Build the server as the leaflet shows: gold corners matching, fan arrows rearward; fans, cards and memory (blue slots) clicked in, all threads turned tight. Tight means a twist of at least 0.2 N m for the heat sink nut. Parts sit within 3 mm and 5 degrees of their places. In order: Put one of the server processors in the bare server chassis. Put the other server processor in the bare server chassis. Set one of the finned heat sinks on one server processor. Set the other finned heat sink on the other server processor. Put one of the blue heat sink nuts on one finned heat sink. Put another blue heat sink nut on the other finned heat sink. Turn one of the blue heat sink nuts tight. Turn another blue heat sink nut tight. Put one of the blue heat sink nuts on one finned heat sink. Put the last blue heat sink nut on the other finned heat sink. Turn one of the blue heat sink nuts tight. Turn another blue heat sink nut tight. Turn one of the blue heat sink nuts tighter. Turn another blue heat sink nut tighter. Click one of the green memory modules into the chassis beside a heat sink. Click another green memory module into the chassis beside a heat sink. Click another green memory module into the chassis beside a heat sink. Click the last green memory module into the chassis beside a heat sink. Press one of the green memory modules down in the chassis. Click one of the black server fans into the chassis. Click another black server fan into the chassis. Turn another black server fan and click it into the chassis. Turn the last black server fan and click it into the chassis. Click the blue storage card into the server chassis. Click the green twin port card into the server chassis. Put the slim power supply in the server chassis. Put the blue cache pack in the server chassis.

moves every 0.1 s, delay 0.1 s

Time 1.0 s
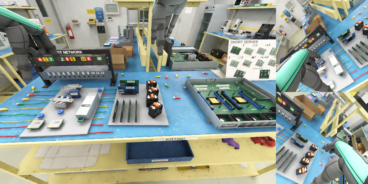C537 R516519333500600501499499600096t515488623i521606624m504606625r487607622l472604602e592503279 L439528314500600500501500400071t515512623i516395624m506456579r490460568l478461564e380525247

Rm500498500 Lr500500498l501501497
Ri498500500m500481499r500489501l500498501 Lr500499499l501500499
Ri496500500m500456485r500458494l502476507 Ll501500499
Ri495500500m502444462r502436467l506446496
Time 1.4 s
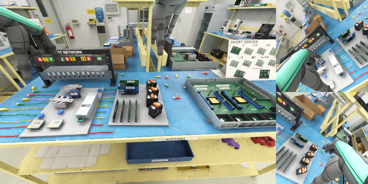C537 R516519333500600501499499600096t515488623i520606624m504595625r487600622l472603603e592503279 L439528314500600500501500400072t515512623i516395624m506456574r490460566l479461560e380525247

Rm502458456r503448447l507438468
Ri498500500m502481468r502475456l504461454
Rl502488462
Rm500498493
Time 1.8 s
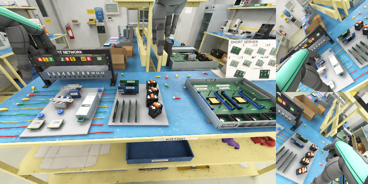C537 R516519333500600501499499600072t515488623i516604624m506544580r490539572l478538570e592503279 L439528314500600500501500400072t515512623i516395624m506456574r490460566l479461560e380525247

Rm500500495r500501495l501500494
Rr500500498l500500498 B500502500
Rr500500498 B500508500
Rr500500498 B500516501
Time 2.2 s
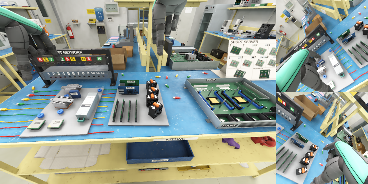C537 R516519333500600501499499600072t515488623i516605624m506544574r490540568l479539560e592503279 L439528314500600500501500400072t515512623i516395624m506456574r490460566l479461560e380525247

Rr500500498 B499524502
B499531502
Rr500501499 B499538502
B499544503
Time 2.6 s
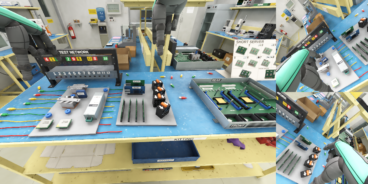C537 R516519333499600501499499600072t515488623i516605624m506544574r490540567l478539560e593503278 L439528314500600500501500400072t515512623i516395624m506456574r490460566l479461560e382525248

L499500500 B498549503
B498553503
B498557503
B498560504
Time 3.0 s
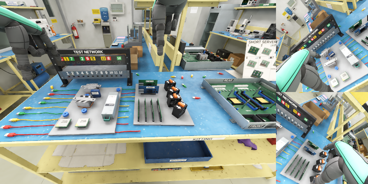C537 R516519333500600501499499600072t515488623i516605624m506544574r490540566l478539560e594503278 L439528314500600500501500400072t515512623i516395624m506456574r490460566l479461560e383525248

B498561504
B498561504
B498560503
B498558503
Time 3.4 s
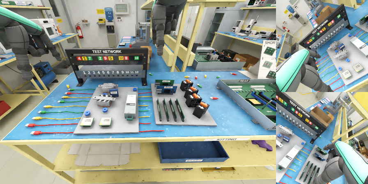C537 R516519333500600501499499600072t515488623i516605624m506544574r490540566l478539560e595503278 L439528314500600500501500400072t515512623i516395624m506456574r490460566l479461560e384525248

R501499499 B498555503
B498551504
B499546503
B499541503
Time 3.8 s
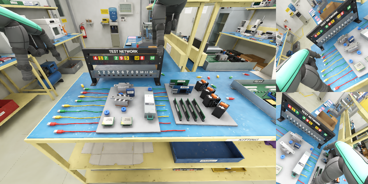C537 R516519332500600501499499600072t515488623i516605624m506544574r490540566l478539560e595503278 L439528314500600500501500400072t515512623i516395624m506456574r490460566l479461560e383525248

B499534502
B499527502
B499519501
B500511500
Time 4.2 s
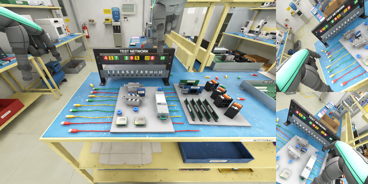C537 R516519332500600501499499600072t515488623i516605624m506544574r490540566l478539560e594503279 L439528314500600500501500400072t515512623i516395624m506456574r490460566l479461560e382525247

hold
hold
hold
hold
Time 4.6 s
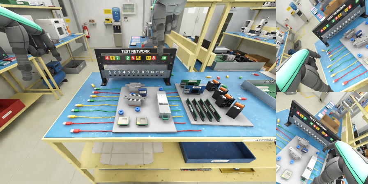C538 R516519332500600501499499600072t515488623i516605624m506544574r490540566l478539560e591503278 L439528314500600500501500400072t515512623i516395624m506456574r490460566l479461560e380525247

hold
hold
hold
hold
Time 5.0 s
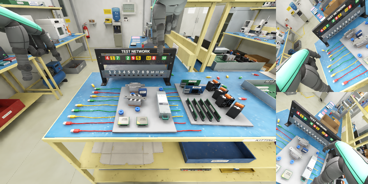C537 R516519332500600501499499600072t515488623i516605624m506544574r490540566l478539560e592503279 L439528314500600500501500400072t515512623i516395624m506456574r490460566l479461560e381525247

L510512502500509500500t500498500i500501500
L520526503500519500500t500493502i500507502
L528538505500527500500t500488501i500511501
L533544507500532500500t500485501i500515501
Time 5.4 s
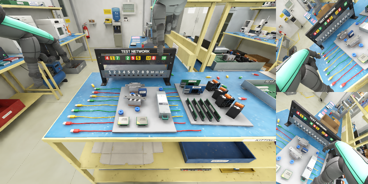C537 R516519332500600501499499600072t515488623i516605624m506544574r490540566l478539560e592503279 L445535315500600500484500401066t515508624i516399625m506456574r490460566l479461560e380527247

L537548507500534499500i500512500
L538549507500535499500t500495500i500505500
L537549507501535499500t500496500i500504500
L537549508501535499500t500489500i500511500m500500499r500500499l500500499e510512521
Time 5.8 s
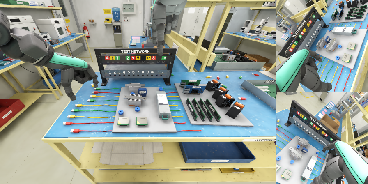C537 R516519332500600501499499600072t515488623i516605624m506544574r490540566l478539560e592503279 L459554318500600499440499420046t515495625i516412625m506456574r490460566l479461560e380532250

L537549508501535499500t500499500i500502500m500501500r500501500l500500499
L538548507501535499500t500492500i500508500m500500499r500500499
L538549507500535500500t500503500i500495500m500500501r500500501l500500501
L536547507500533500500
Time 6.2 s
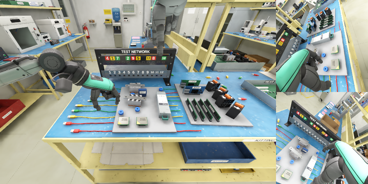C537 R516519333500600501499499600072t515488623i516605624m506544574r490540566l478539560e592503279 L475574322500600500409500459036t515489625i516419626m506457574r490460566l479461559e386539260

L530539506501528499500
L522529504501521499500
L511516501501512500500r500500499
L504506500
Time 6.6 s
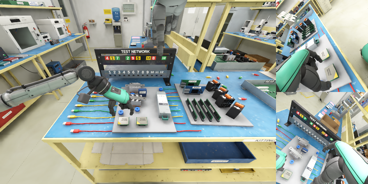C537 R516519333500600501499499600072t515488623i516605624m506544574r490540566l478539560e592503278 L486589324500600500400500495041t515492625i516414626m506456575r490460567l478461560e396547272

hold
hold
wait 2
L499505498500501500500
L498511497500502500500
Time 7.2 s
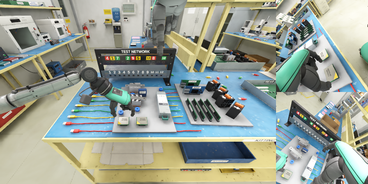C537 R516519333500600501499499600072t515488623i516605624m506544574r490540566l478539560e592503279 L486590324500600500400500496042t515492625i516414626m506456575r490460566l478461560e398548273

L498516497500502500500
L499516498500502500500e499503499
L499514499
L500510500
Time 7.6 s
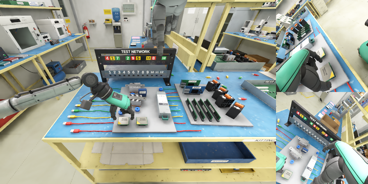C537 R516519333500600501499499600072t515488623i516605624m506544574r490540566l478539560e592503279 L486595323500600500400500499042t515492625i516414626m506456575r490460566l478461560e397550273

L500506500
hold
hold
hold
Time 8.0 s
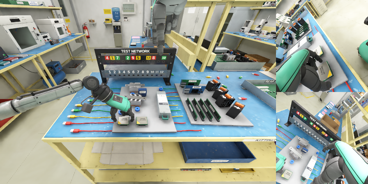C537 R516519332500600501499499600072t515488623i516605624m506544574r490540566l478539560e592503278 L486598323500600500400500499042t515492625i516414626m506456575r490460566l478461560e397550273

Rt500505501i499495501 Lt500496500i500505500
Rt500511501i499489501 Lt500491500i500511500
Rt500511501i500488501 Lt500498500i500503500m500500499l500500499
Rt500513500i500487500 Lt500493499i500507499m500500498r500500498l501500498
Rt500502500i500497500 Lt500501500i500502500m500500499r500500501l501500500
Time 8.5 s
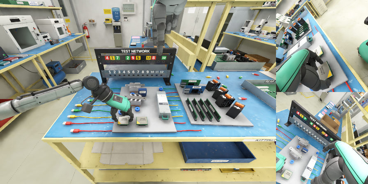C537 R516519332500600501499499600057t515497624i515595625m506544574r490540566l478539560e592503278 L486598323500600500400500499033t515487625i516421626m506456575r490460566l478461560e397550273

Rt500508501i500492501m500500499r500500499l501500499 Lt500495499i500508499m500500499r500500499l501500499
Rt500504500i500496500m501500500r500499500l501500500 Lt501490499i501513499m500500497r500500497l500500497
Rt500506500i500495500r500499500 Lt501486498i501514498r500500497l500500497
Rt500508500i500492500m500500498r500500498l500500498 Lt501484498i501515498m500500497r500500497
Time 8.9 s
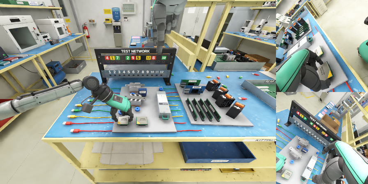C537 R516519332500600501499499600045t515505625i515586626m506544574r490540565l479539559e592503278 L486598323500600500400500499031t515486624i515424625m506456573r490460564l479461558e397550273

Rt500501500i500501500m499500500r500501500l499500500 Lm500500497r500500497l501499498
R499506499500496500500l500500501 Lm500500497l501499498
R498517497500488500500l500500501 Lm500500497r500500497l501499498
R497529496500480500500m500500501r500500501 Lm500500497r500499497l500500498
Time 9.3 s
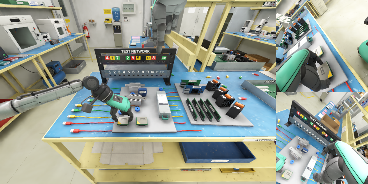C537 R516519332500600501497499600040t515509625i515584626m506544574r490540565l478539559e592503279 L486598323500600500400500499031t515486624i515424626m506456568r490460561l479460555e397550273

R496538494500473500500
R495543493499470501500 Lt500484498m500500497r500499498l500500498
R495545493499468501500e521530496
R495545493500468501500e518529495
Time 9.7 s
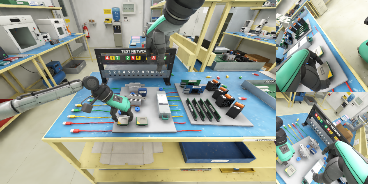C537 R514534330500600500463500593042t515508625i515586625m506544574r490540566l478539560e600514279 L486598323500600500400500499031t515486624i515424626m506456565r490459558l479460553e397550272

R495545493500468501500e513529497 Li502515497m500499499r500499499l500499499
R494546493499468500500e511530498 L500495500
R494546493499468500500e506528500 L500486500
R495545494500468501500e502525501 L490477500t501485498m500499499r499499499l500499499
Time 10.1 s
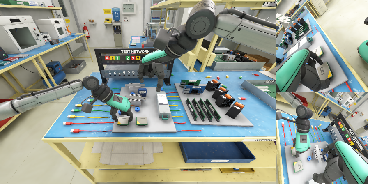C537 R512553328500600500426500567042t515508625i515586625m506544574r490540566l478539560e606526278 L486598323500600500400500499031t515486624i515424625m506456563r490458557l478459552e397550273

R495545494500468501500 L474474498
R494545493500468501500 L459474498
R494545493500469500500 L449477497
R495542494500473500500 L443480497
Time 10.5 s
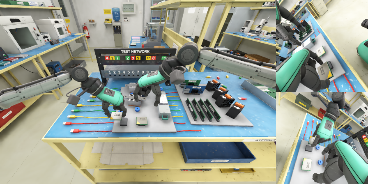C537 R510573325500600500404500527042t515508625i515586625m506544574r490540566l478539560e605537279 L476588323500600501400500499031t515486624i515424625m506455562r490458556l478458551e392547268

R497535496500481500500 L442481497499500500500
R499524498500489500500 L442481497e482488472
R500511499 L444481497e485488474
L449484497
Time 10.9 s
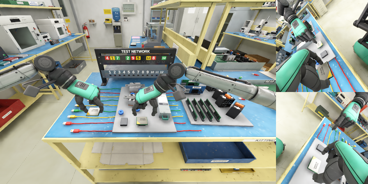C537 R509587324500600499400500498042t515508625i515586625m506544574r490540566l478539560e602545280 L453580321500600500400500499031t515486624i515424625m506455562r490458556l478458551e383542255

R500499500501500500500 L459487498
L473492499
L488496500
L498499500
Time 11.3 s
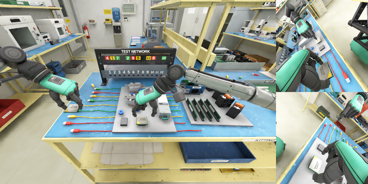C537 R509588324500600500400500497042t515508625i515586625m506544574r490540566l478539560e602545281 L436574320501600500400501499031t515486624i515424625m506455562r490458556l478458551e380540248

hold
hold
R497507501
R495515503500501500500
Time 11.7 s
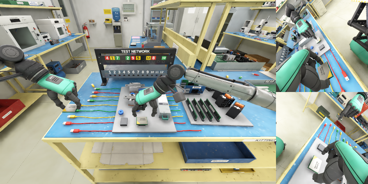C537 R509588324500600500400500497042t515508625i515586625m506544574r490540566l478539560e602545281 L435574320500600500400500499031t515486624i515424625m506455562r490458556l478458551e380540248

R495521503
R496521503500501501500e497506501
R497518501
R499513500
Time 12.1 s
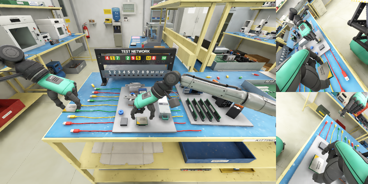C537 R507596325500600500400500499042t515508625i515586625m506544574r490540566l478539560e601548281 L435574320500600500400500499031t515486624i515424625m506455562r490458556l478458551e380540248

R500507499
hold
R500500500 Lt502485498r500499500
hold
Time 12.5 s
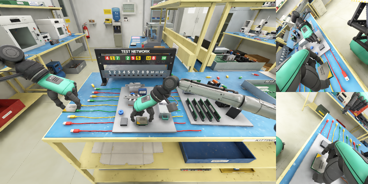C537 R506599325499600500400499499042t515508625i515586625m506544574r490540566l478539560e600549281 L435574320500600500400500499031t515486624i515424625m506455562r490458556l478458551e380540248

Rt500502500i500497500 L502499501
Rt500507500i500492500 L513499508
Rt499500500i500499500 L526500517
Rt500505500i500495500m500500499r500500499l501500499 L539500525500499500500
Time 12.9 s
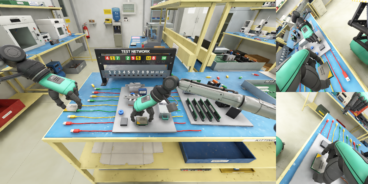C537 R506599325500600500400500499039t515510625i515583625m506544574r490540566l478539560e600549281 L437574322500600500400500499031t515486624i515424625m506455562r490457556l478458551e381540250

Rt500500499i500498500m501500500r500499500l501500500 L548500530e524503540
Rt500503500i500495500r500499500 L552500533e529501542
Rt500504500i500496500r500500501 L552499533e533500541
L552500533501499499500e536501538
